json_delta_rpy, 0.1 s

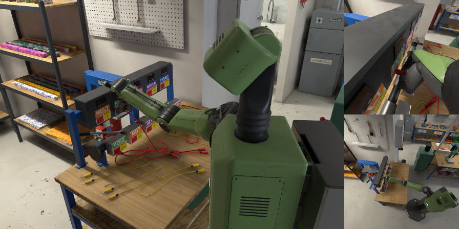R 552 -688 213, 44 -8 -90, -42 -90 -12, 2, tips 16 36 106, 18 60 108, 6 45 62, -10 44 55. Base. Camera 139 511 855, 12 -87 -47, -99 -12 -3

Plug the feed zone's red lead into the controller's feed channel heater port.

{"arm": {"position": {"x": 1.8, "y": -0.6, "z": 1.8}, "rotation": {"roll": 0.4, "pitch": -0.4, "yaw": 0.0}, "grip": 0.00}}
